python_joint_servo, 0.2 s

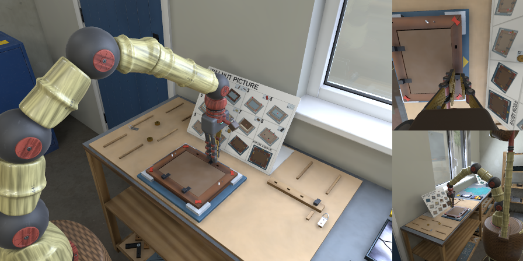R joints 9 19 26 80 0 55 -98, 650 -101 869, 0 1 -100, 100 -2 0, 13. Torso joints 80. Camera -37 -628 1597, 61 54 -58, 66 -75 -2
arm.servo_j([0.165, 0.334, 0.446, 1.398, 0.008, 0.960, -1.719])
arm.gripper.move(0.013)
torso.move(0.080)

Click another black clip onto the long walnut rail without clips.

arm.servo_j([0.183, 0.341, 0.448, 1.394, 0.008, 0.956, -1.737])
arm.gripper.move(0.008)
